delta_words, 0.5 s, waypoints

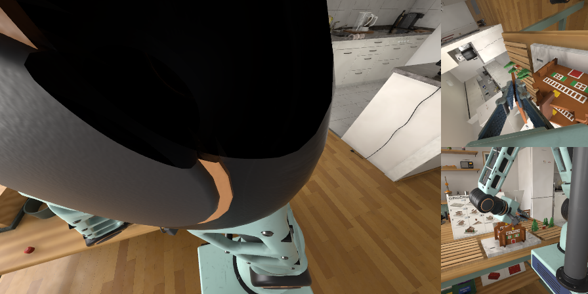R -44 428 271, 66 43 62, -48 87 -9, 7. Base. Camera 1387, 0 72 70, 100 0 0

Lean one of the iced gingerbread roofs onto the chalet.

R left 11 down 17 near 11 tipnear 1 ccw 1 tipright 1 close 7 B500500500
